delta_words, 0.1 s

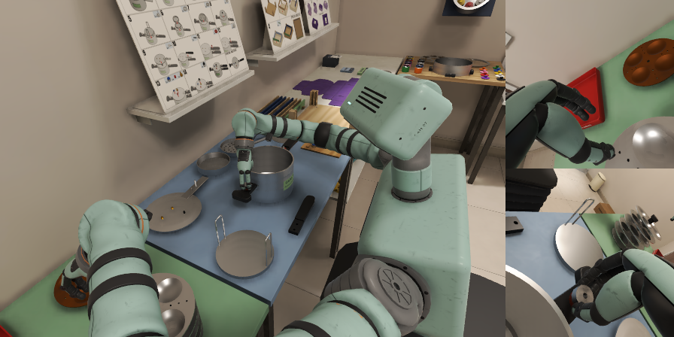R -48 573 755, 1 100 0, -17 0 -98, 19, tips 11 23 105, 21 54 105, 5 55 105. L -309 469 315, 0 100 0, 100 0 -7, 44, tips 12 -11 105, 17 -67 105, 3 -68 105. Base. Camera 685, -3 56 83, 100 5 0

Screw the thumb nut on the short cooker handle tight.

R up 1 near 1 cw 15 close 15t502512497i498493498m501495498 L right 0 tipaway 0 close 1t500500500i500501500m500500500 B500500500
